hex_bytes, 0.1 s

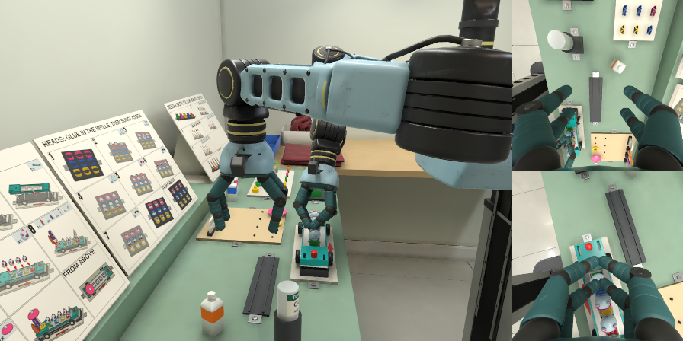R 123 349 764, -19 89 -42, -92 -1 40, 0, tips 18 -4 131, 19 9 131, -19 9 131, -19 -3 128. L -16 249 566, 0 100 0, -99 0 14, 69, tips 19 43 131, 19 -43 131, -19 -43 131, -19 43 131. Base. Camera 450, 0 28 96, 100 1 0

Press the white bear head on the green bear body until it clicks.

8108037D6800800800FFF80080080080080080080080080080080080080180480280080080060B800800800800800800800800800800800800800800800
